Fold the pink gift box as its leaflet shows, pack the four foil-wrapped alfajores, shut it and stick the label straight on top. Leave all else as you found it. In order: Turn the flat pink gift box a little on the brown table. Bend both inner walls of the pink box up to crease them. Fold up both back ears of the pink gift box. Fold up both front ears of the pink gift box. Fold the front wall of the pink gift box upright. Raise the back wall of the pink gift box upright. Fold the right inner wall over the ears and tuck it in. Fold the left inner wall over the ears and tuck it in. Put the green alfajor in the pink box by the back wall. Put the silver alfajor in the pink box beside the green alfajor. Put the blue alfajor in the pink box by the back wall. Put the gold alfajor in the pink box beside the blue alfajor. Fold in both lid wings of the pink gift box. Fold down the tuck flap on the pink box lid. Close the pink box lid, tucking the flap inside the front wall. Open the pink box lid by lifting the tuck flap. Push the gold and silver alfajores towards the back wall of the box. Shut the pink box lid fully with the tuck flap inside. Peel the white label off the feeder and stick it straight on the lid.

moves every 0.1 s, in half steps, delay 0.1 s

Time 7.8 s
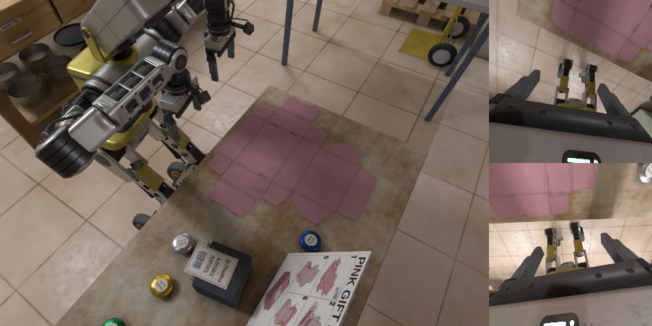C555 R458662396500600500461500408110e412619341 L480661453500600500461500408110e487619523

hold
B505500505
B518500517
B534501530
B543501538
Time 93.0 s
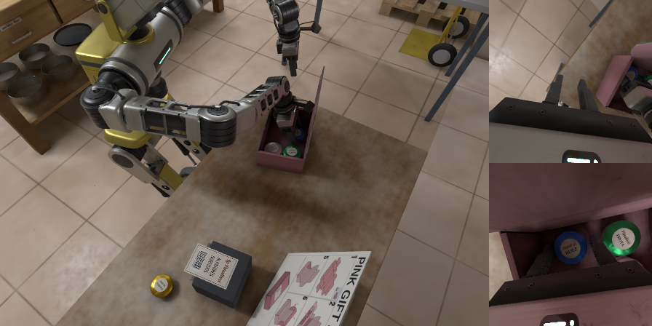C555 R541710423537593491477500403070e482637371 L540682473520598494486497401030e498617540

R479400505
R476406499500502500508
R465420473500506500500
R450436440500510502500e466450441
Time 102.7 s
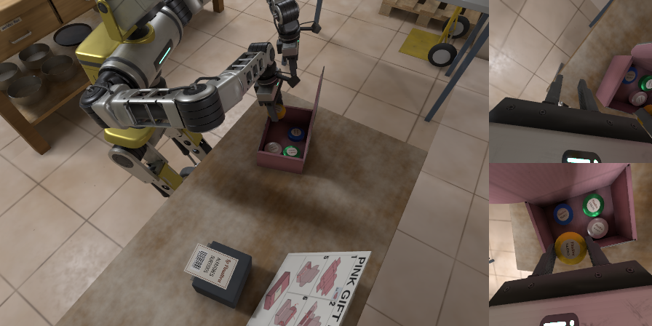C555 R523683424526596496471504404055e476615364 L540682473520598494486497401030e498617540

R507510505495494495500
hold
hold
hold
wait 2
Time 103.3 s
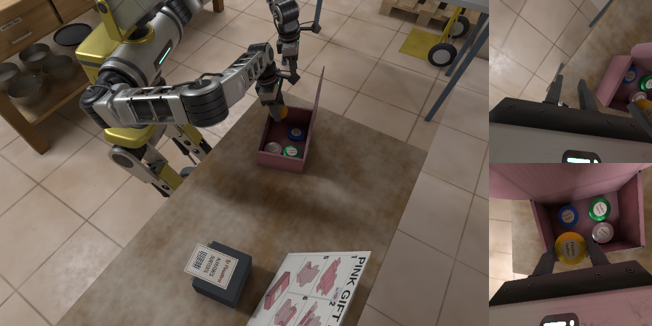C555 R525686427530595493476500403055e478616368 L540682473520598494486497401030e498617540

R500500498
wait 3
R500528500
R502556498
R502570498
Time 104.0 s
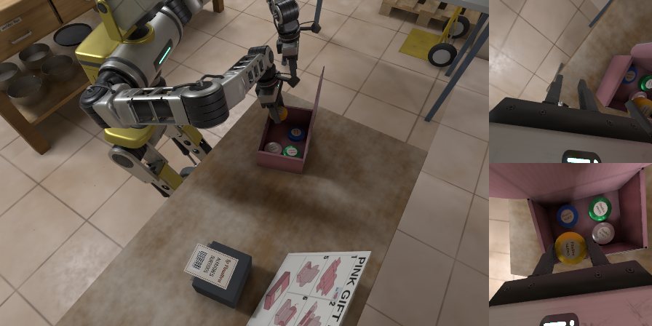C555 R525690427530595493476500403055e478617368 L540682473520598494486497401030e498617540

R502568500
R502568500e510532512
R502564500e509528511
R502546498
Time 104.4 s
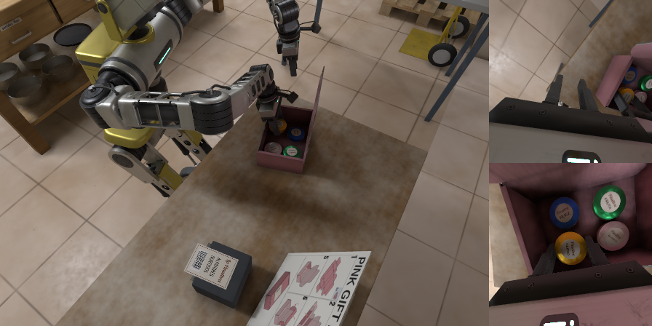C555 R526705427530595492476500403055e481624370 L540682473520598494486497401030e498617540

R502524498500500500515
hold
hold
hold
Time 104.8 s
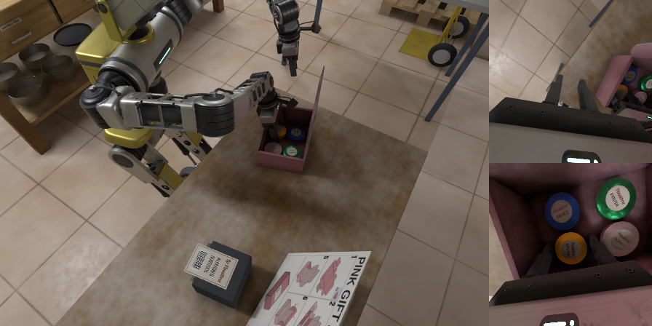C555 R526709427531595493476500403070e482628371 L540682473520598494486497401030e498617540

R500500500
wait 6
R500500502
hold
hold
hold
R498460500 L508486485495478505500
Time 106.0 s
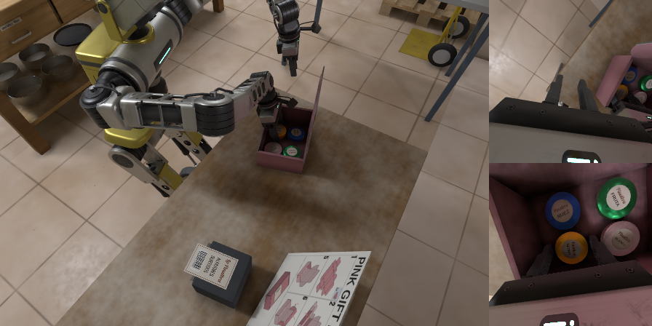C555 R526709427530595492476500403070e482628371 L540682473520598494486497401030e498617540

R496420499 L518470470488456510500
R496402501 L521460463486448512500e515478462
R494406499502504502500 L523458465488448514503
R491414480508520503500 L525452463490450515500
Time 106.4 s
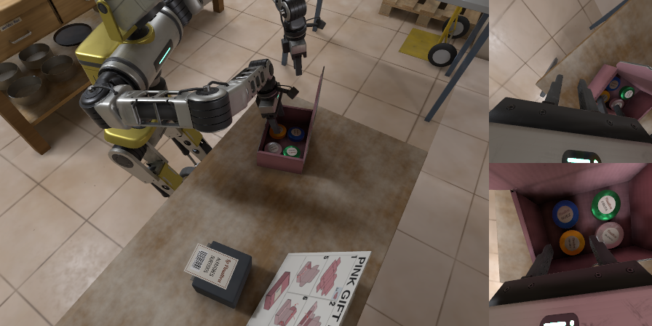C555 R526698427531595493476500403070e480620369 L543678469516598493507492401030e500614535

R489424462511538506500 L526448461490450513500
R491436448515546508500 L524446461492450513500
R496444443515548508462 L525444463492450513500
R501450437515550508500 L525444463492452513500
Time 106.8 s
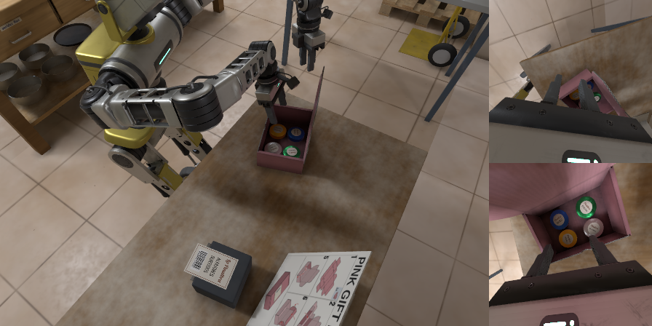C555 R524681422526596493458505409070e474613362 L548668461509599490544487411033e504610525

R505454434515550508500 L525446463494452515500
R508456432515548508500e471484462 L525452463494450515500e508480441
R508456430513548508500 L523464465496448516500
R512456431513548508500 L517484468498448516500
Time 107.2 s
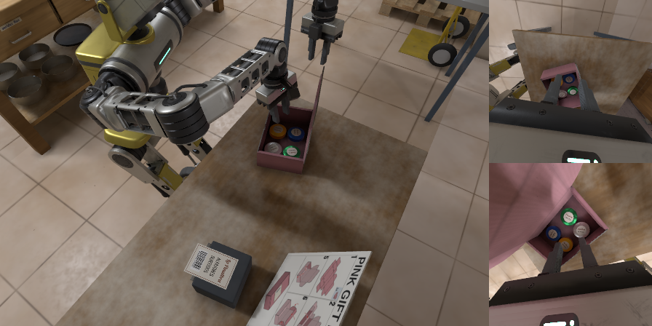C555 R524669406518598497425512435032e468610353 L554655452501599487578491438033e506606513

R516454432513548508500 L512506471498450516500
R522456430515546510500 L509520481498460514500
R526456433515546510500 L503524490499472510500
R533462436515546510500 L501518496499486504500
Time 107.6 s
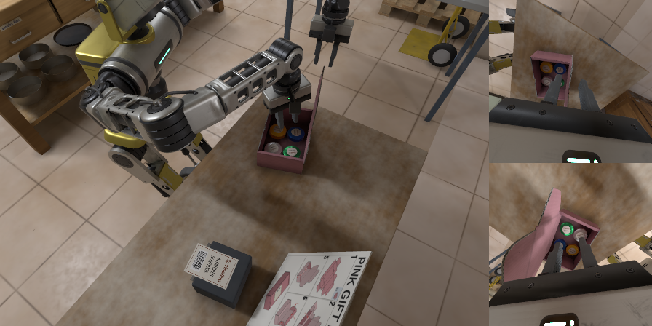C555 R528659391511599502406511466032e463609347 L557654446495599485595500469033e508607504

R539470441515548510500
R541488451515548510500
R540504463514548512500
R527518478513538510500
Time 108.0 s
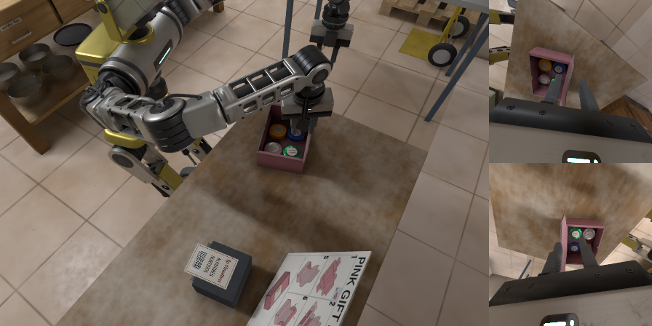C555 R535652378506599511400505502032e465610349 L557656445494599484597502476033e508608504

R515524492509526507500
R506516499504514503500
hold
hold
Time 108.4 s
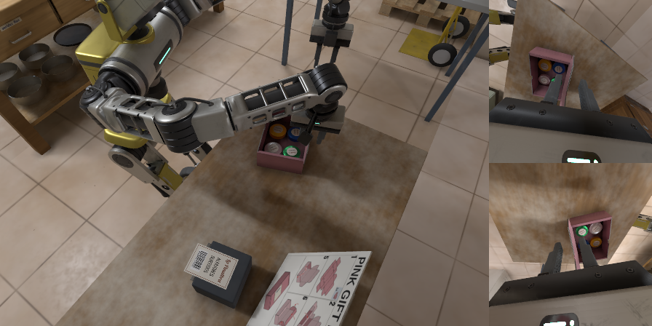C555 R539656376503598518403498524032e468613351 L557656445494599484597502475033e508608504

R500498500500500500500
R500500500
R500504502 L500504500
R499526504500502500500 L499524496
R501548508500506500500 L497548493
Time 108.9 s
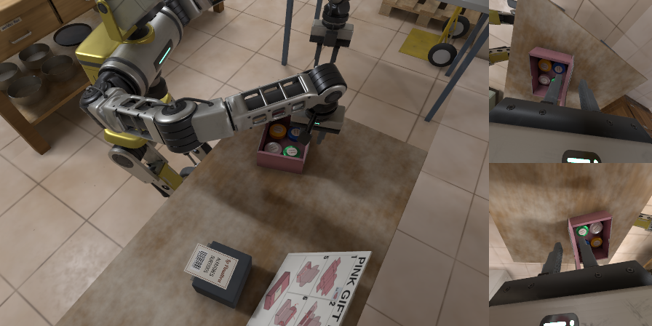C555 R539656376503598517403499524032e468614351 L557657445494599484597502475033e508608504

R503558510500506500500 L499560492
R503556510500506502468 L499556492500498500467
R501534506 L497534493
R499512504
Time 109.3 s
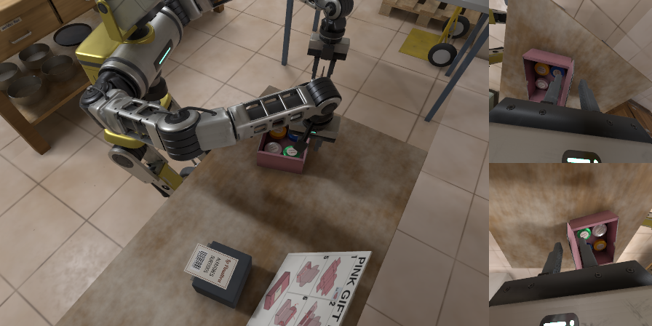C555 R540667378503598517404498528024e469618349 L557668444494599484597502476031e510612505

hold
R498500502500504500500 L498500500500496500500
R491500505500528498500e484484488 L490500501500474500500e492484511
R483500508500552498500 L482500499500450498500e487474522
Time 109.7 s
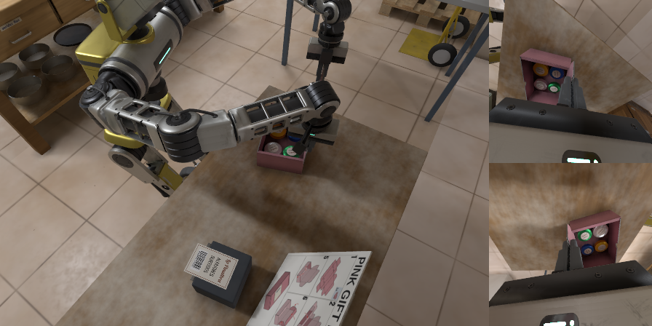C555 R539669378503599517404498530002e469618348 L556669444494599484597502477002e510613505

R478500511500564498500 L476500499500436498500e484470524
R478500513500566498500 L477500495500434498500e483470518
R480500515500566498500 L477500493498434498500e483468508
R483500518500566498500 L477500489498434498500
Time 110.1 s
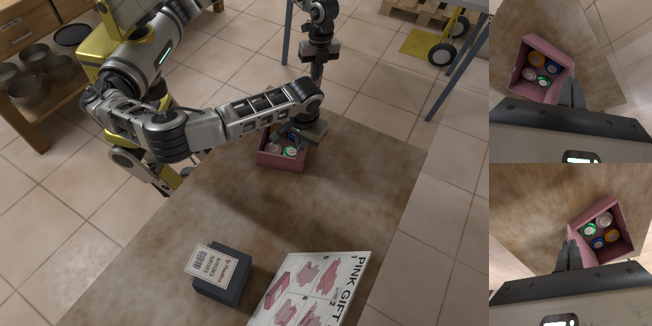C555 R535669380512598513425500567002e463613344 L552669444503599483598500519002e507607510

R485500518500568498500 L480500487498434498500
R487500520500568498500 L480500485498434500500e490478488
R491500521500566498500 L482500483498434500500e494484485
R493500521501566496500 L484500482498434498500e493482477
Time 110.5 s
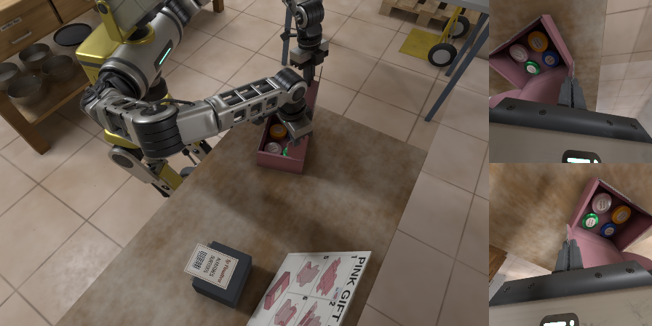C555 R532669384518598505466501594002e460608344 L547669441513598486578499563002e503601509

R495502522503566496500 L485500480498434498500e495486475
R497502522503566496500 L487500480498434498500e500492472
R501500520503566496500 L491500479496434499500e497490465
R501502518501562494500 L493502481494440497500e493486465
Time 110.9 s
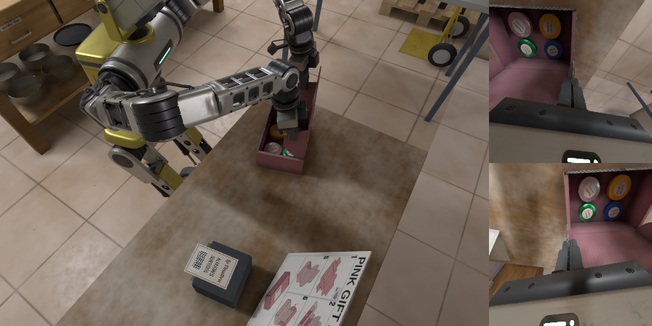C555 R531669388521598497515500599002e461603349 L544670437520598493538499592002e503598504

R494508513497538479500 L489508490492464483500e491486493
R485516506491510464500 L484516502491488466500e494494525
R477524503486496454500 L476526511490502454500e498504540
R476530501483494449500e478474501 L478532511489508448500e504510531
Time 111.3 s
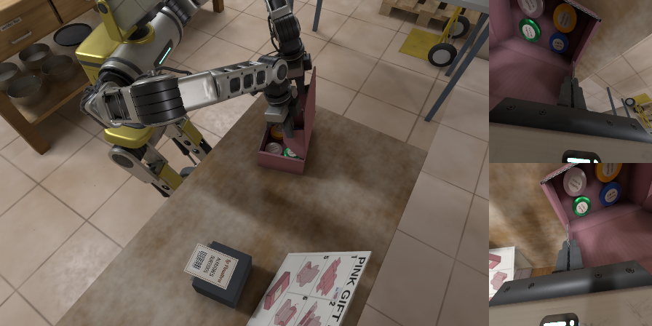C555 R529671391533594488541497591002e460597352 L542671435535594493512503599002e501595503

R478534501483494449500e499502496 L480534509489506448500e514522518
R482534501484496455500e520536487 L485534508490504454500e522534501
R488530498485494464500e527552482 L491530507495508461500e525540497
R492524497486490472500e523550483 L495524507500510470500e522542501
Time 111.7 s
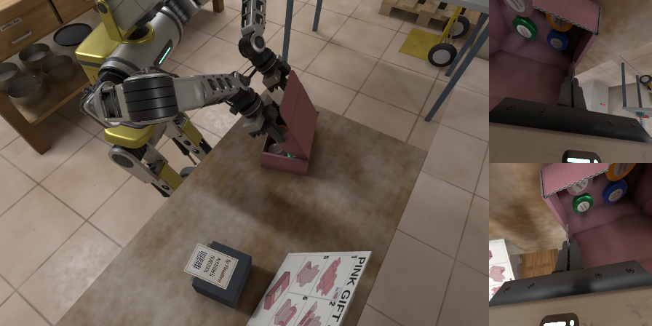C555 R524678392565573480534495594002e459598351 L537678437566573483519505598002e503600507

R498512498490492484500e512530490 L497512504501506482500e516528502
Re505512495
hold
R500500500
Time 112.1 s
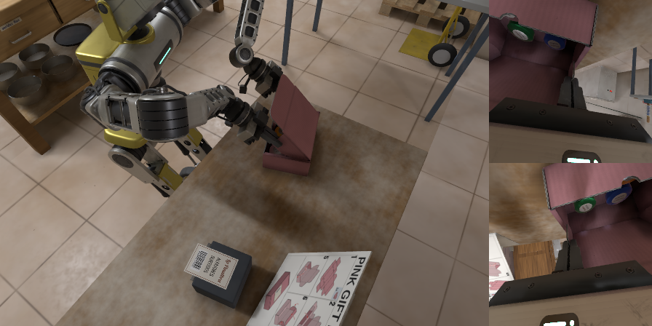C555 R523681392575563479529498596002e462604348 L536681438575563480524502597002e507605507

R500500500500500498518
R496496501
R490492503 L500500500
R478482501
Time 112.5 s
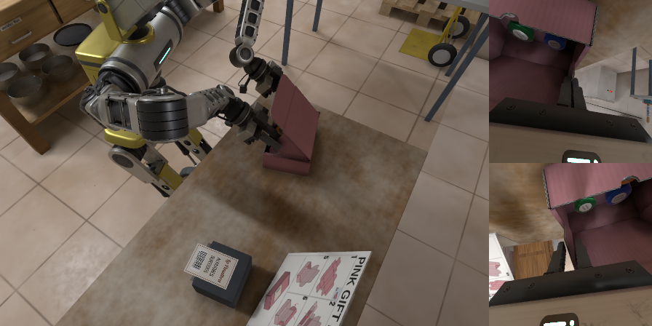C555 R523681392575563479529498596020e462604348 L536681438575563480524502597002e507605507

R467472503498498502500
R462462513482488512500e477452517
R462454525465476519500e476434539
R462450537458470522500e477432549
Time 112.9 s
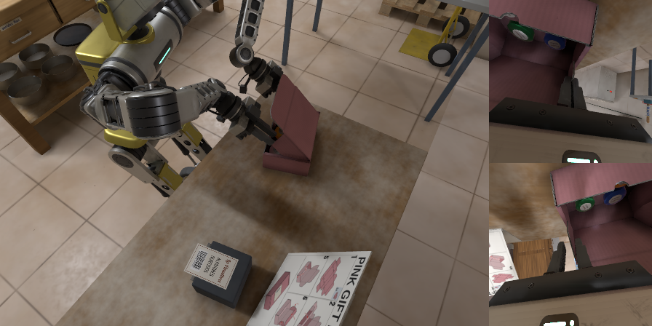C555 R518677392575563479527500596020e458599349 L536681438575563480524502597002e507605507

R464452541458468524524e477440549
R470454542460464525500e475448545
R476454541462462523500
R485454538463462521500
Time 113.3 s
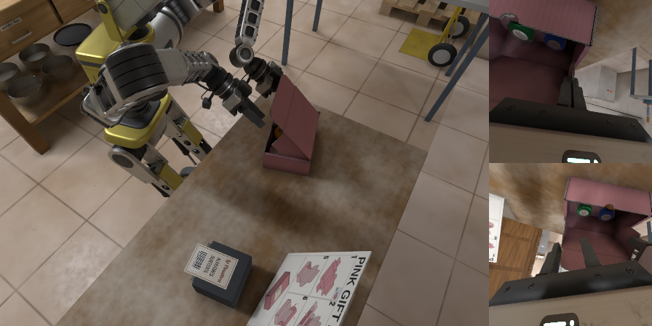C555 R510666400569568475503532595037e453586359 L536681438575563480524502597002e507605507

R493454533463460521500
R502454529465458521500
R508456527467456520500
R514464526467454518500
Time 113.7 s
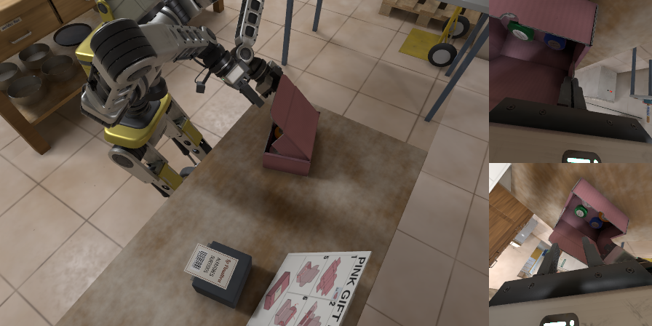C555 R507655409564573476466556576044e448580364 L536681438575563480524502597002e507605507

R519472525466454515500
R524486519466452513500
R526498516468452512500e512506504
R523510507475462509500
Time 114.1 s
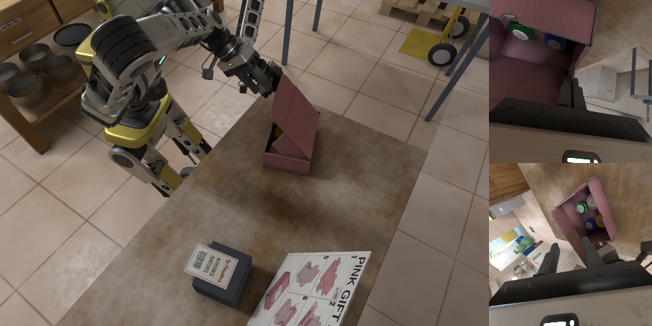C555 R510649414563575478441564548044e449580365 L536681438575563480524502597002e507605507

R518512503483472504500
R510508499492486503500
R502504500498496502500
hold
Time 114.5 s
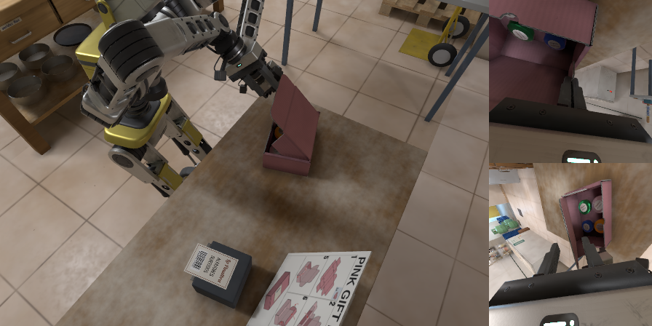C555 R515651415564575482428566520044e451582365 L536681438575563480524502597002e507605507

hold
R517518494502500502500
R534536491501498504500
R542546488501498506500
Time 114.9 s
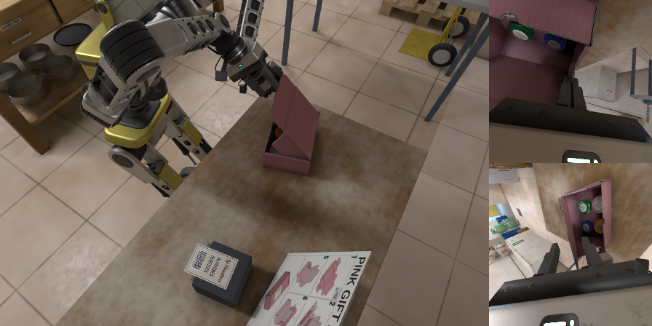C555 R516652415563576483427565520044e453583364 L536681438575563480524502597002e507605507

R540542489501500504460
R523526493502500502460
R508508499500500500461
R500500500500500500500
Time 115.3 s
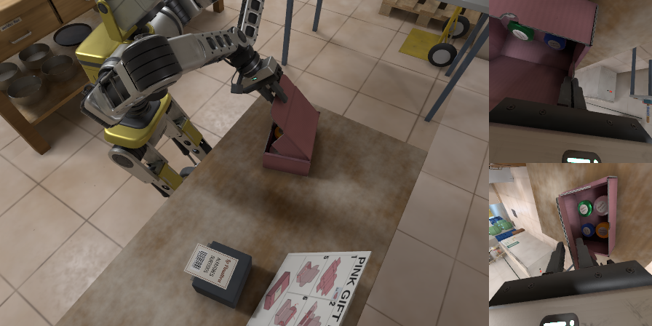C555 R524660413561578484425563520008e459588364 L536681438575563480524502597002e507605507

hold
hold
L500498500500500500518
L498496502
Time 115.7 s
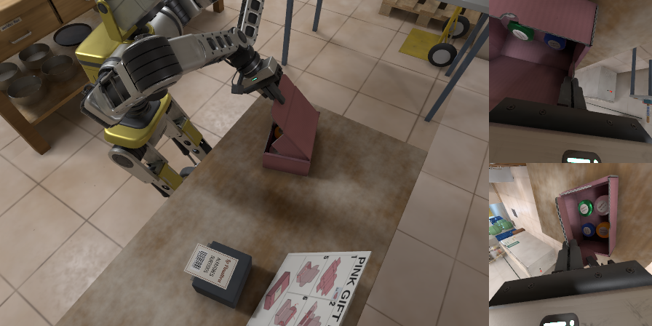C555 R524660413561578484425563520002e459588364 L536681438575563480524502597003e507605507

L492492503
L480484509
L473476516500504502500
L483478524507518511500
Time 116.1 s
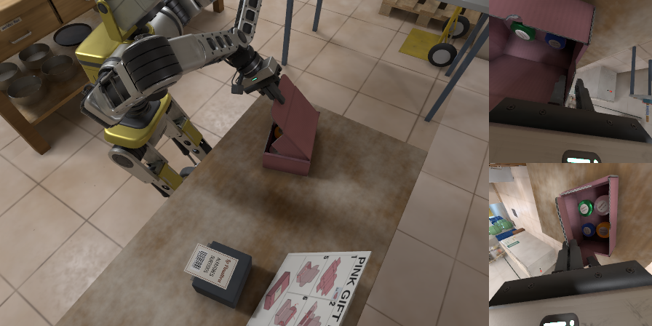C555 R524660413561578484425563520002e459588364 L533679439575563480525502597020e506604508

L494484525513534520500e472500595
L496484526515544524500e471522607
L495482523515546522500e469522593
L491480519513546520500e472522573
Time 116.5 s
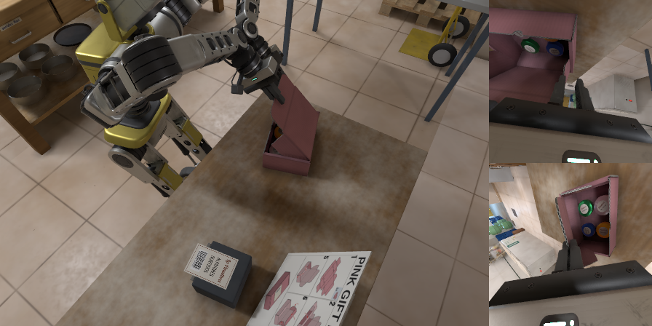C555 R524660413561578484425563520002e459588364 L531675445558575469548499588020e500604526

L490480517512546518540e476522557
L488482514512548518540
L488482512512548516540
L490484511512548516540
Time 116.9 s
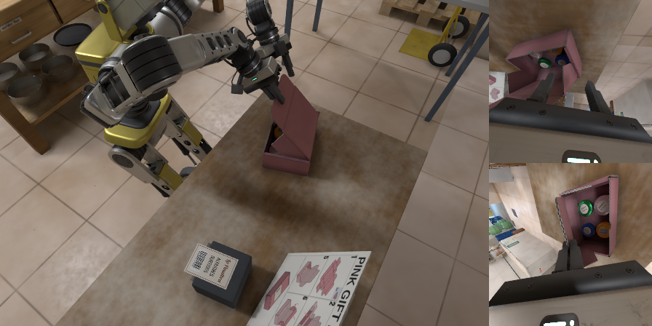C555 R524660413561578484425563520002e459588364 L529670448535585460575501566062e495608538

R500502500498500498500 L495484509512550516533
R498504500495500481500 L499486508512550516500
R498506500489500462500 L503486505512552516500
R498508500487500452500e507486551 L510486499514554516500
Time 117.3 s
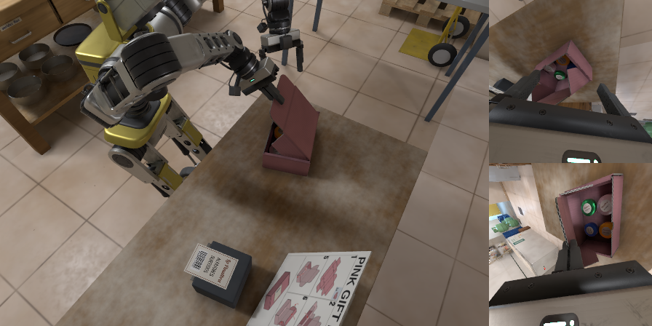C555 R523661413568571482431570519002e458587365 L528667450510591459593506536110e495611540

R500508498485502449500 L519484497514554518500
R502506498485502449500 L523484493516552518500
R502506500485500449500 L524486489518552519500
R502508500485500449500 L519488482519552521500
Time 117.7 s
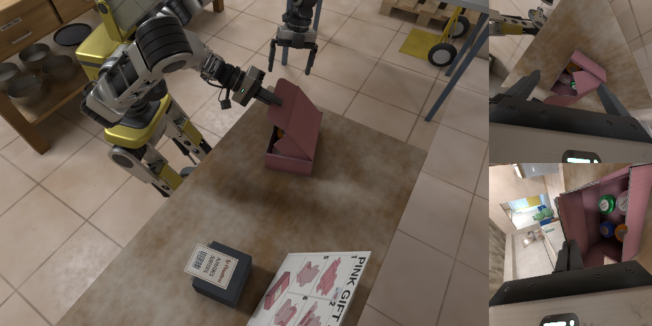C555 R523662413588540476462592511002e462587376 L532663449483594471598518499110e503612529

R502510500487500450500 L512492475519548521500
R504510499487500450500 L499496453512530514500e519498408
R506506499486500454500 L485498431e508492426
R502502500492500471500 L479500420
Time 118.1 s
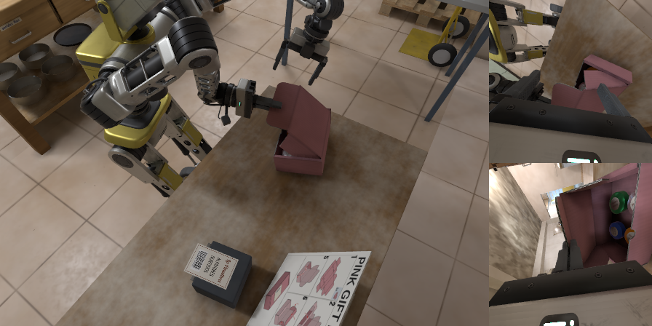C555 R524664413596508474493600502002e472597392 L534662443465593488592531475110e510613508

R500500500496500487500 L481506421
L489528436
L499548453
R502496502500500498500 L508550475
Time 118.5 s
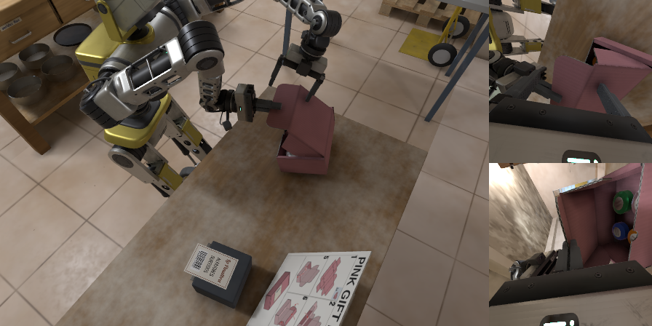C555 R524665412596494474505600498002e475602398 L530664427466593488592531475109e510613495

L508544489
L505528497
hold
L500502502500500502497
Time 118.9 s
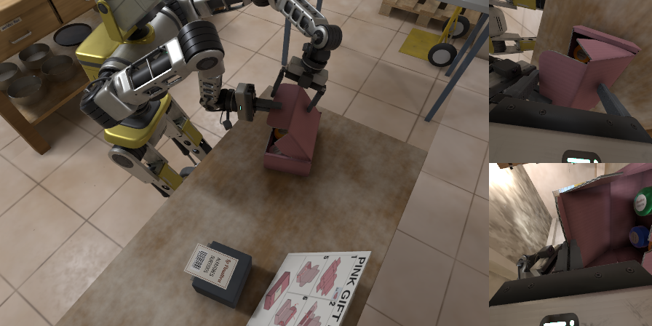C555 R524665413596495474505600499002e475602397 L532671423466593488592530475110e512617491

hold
hold
hold
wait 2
R492500501500500498516
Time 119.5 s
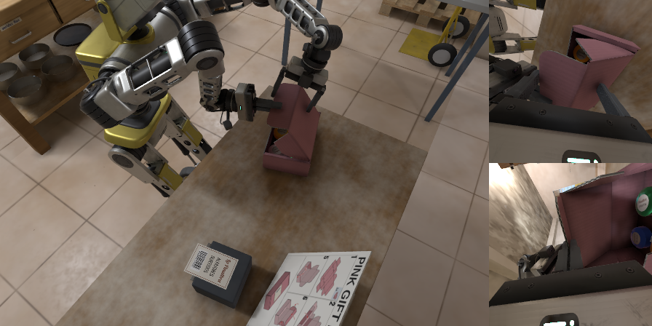C555 R524665413596494474505600499002e475602398 L532671423465593488592531475108e512617491

R480500501500500502500 L500504502500500500497
R451500489503500519500 L500504502500500498496
R435494473509500536520 L500508502499500496504
R448476464505504547500 L502516502496500483500
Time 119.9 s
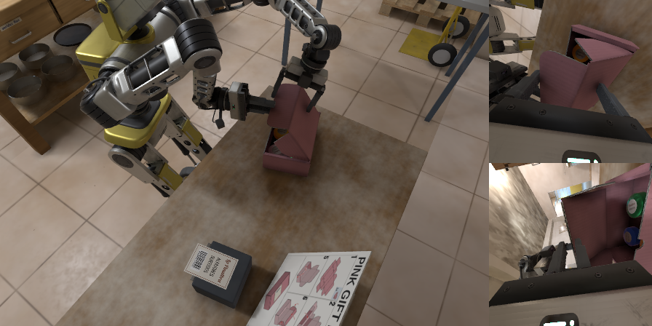C555 R519665412596500474500600500018e474600396 L532671423467594488592529474106e512617491

R474460466500506555500e410406396 L504528503492500471490
R491460462498504558500e397420388 L510536499489500464500
R497470453496500556500e400448391 L510540501491500464493
R500484441496498554500e416482391 L506540503491500460500
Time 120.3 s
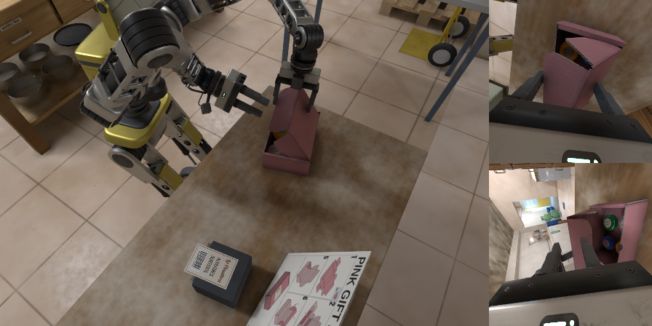C555 R511657403587541471458591502038e457583375 L534676423491598480596503473090e511614498

R498496431496496554500e437514388 L491544507490498458497
R493508422495492552500e452540384 L489544507488498456500
R488520415495488550500e456554395 L489540507489500462490e486470510
R482526413496482546500e453564401 L500518502496502485490e492486499
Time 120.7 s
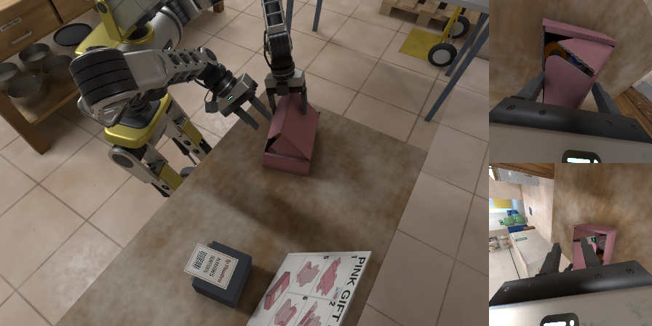C555 R511656390569567472430571498038e443584351 L533682423520594473593473475087e508608505

R476530412496478542500e450570410 L506502501504500515490
R474530413499474536500e443580415 L516488498510500532490
R475526418501470533500e441580429 L516490498511500538490
R483516435503472523500 L510496499508500529490
